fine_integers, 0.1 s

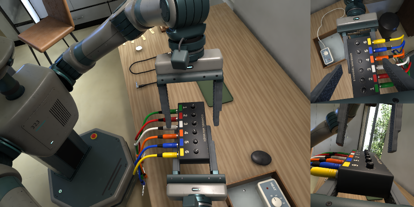R 696 36 1079, -34 94 0, 94 34 2, 70. L 696 31 1145, 14 -30 -94, -94 -34 -3, 100. Camera 777 -232 1601, -33 50 -80, 91 38 -14
69626,3577,107877,-9297,-13648,-9653,6996,69594,3149,114461,24053,-16917,4407,9994

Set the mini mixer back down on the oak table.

69564,3792,108002,-9366,-13573,-9556,6000,69598,3290,113084,22849,-15977,6267,9994
